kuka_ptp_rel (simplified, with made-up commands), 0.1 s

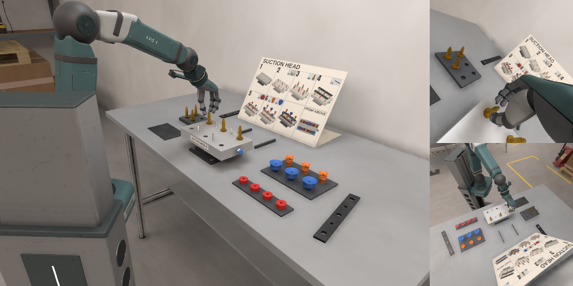R joints 40 3 114 27 0, 453 -310 129, 0 0 -100, 76 -65 0, 24, tips 15 27 125, 23 66 125, 6 66 125. Torso joints 480. Base. Camera -639 -385 511, 90 4 -43, 4 -100 -1

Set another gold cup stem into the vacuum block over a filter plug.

PTP_REL {A1 -0.60, A2 0.05, A3 -1.33, A4 1.20, A5 -0.31}
GRIP(23.8)
